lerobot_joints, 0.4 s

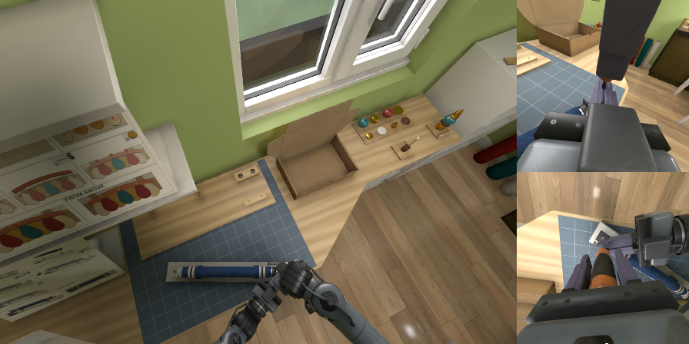R joints -23 23 -41 120 -12 -87 14, 171 -92 163, 0 0 -100, -69 72 0, 44. L joints -24 8 -55 67 18 33 -3, 171 -90 99, 73 -65 -21, -67 -74 -1, 6. Torso joints 721. Base. Head 0 69. Camera 216 0 988, 36 0 -93, 0 -100 0
{"right_j1.pos": -23.4, "right_j2.pos": 23.3, "right_j3.pos": -41.1, "right_j4.pos": 119.6, "right_j5.pos": -11.9, "right_j6.pos": -86.8, "right_j7.pos": 14.3, "right_grip.pos": 47, "left_j1.pos": -23.9, "left_j2.pos": 8.0, "left_j3.pos": -55.4, "left_j4.pos": 67.1, "left_j5.pos": 18.0, "left_j6.pos": 33.3, "left_j7.pos": -3.0, "left_grip.pos": 6, "t1.pos": 721.0, "forward.pos": 0.0, "left.pos": 0.0, "turn_left.pos": 0.0, "pan.pos": 0.0, "tilt.pos": 68.8}

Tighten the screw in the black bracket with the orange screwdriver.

{"right_j1.pos": -24.1, "right_j2.pos": 20.2, "right_j3.pos": -34.8, "right_j4.pos": 118.8, "right_j5.pos": -34.1, "right_j6.pos": -87.1, "right_j7.pos": -20.3, "right_grip.pos": 47, "left_j1.pos": -23.9, "left_j2.pos": 8.0, "left_j3.pos": -55.4, "left_j4.pos": 67.1, "left_j5.pos": 18.0, "left_j6.pos": 33.4, "left_j7.pos": -3.0, "left_grip.pos": 8, "t1.pos": 721.0, "forward.pos": 0.2, "left.pos": 0.0, "turn_left.pos": 0.0, "pan.pos": -0.1, "tilt.pos": 68.7}
